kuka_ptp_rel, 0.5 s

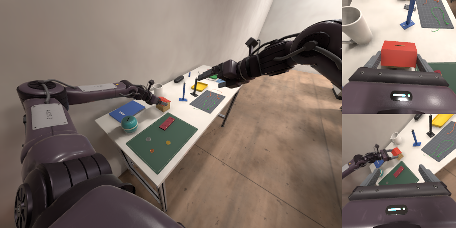R joints 101 8 -69 69 -61 11 -65, 580 189 318, 23 78 -59, 75 -53 -41, 110. L joints -39 100 21 88 -21 8 -86, 615 516 68, 76 -11 -65, -14 -99 0, 93. Torso joints 655. Camera 123 54 523, 61 46 -65, 60 -80 0

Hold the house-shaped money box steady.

R: PTP_REL {A1 0.00, A2 0.04, A3 0.03, A4 0.06, A5 -0.01, A6 0.00, A7 0.02}
L: PTP_REL {A1 0.13, A2 -0.10, A3 -0.01, A4 0.12, A5 -0.09, A6 -0.15, A7 -0.13}
L: GRIP(110.0)
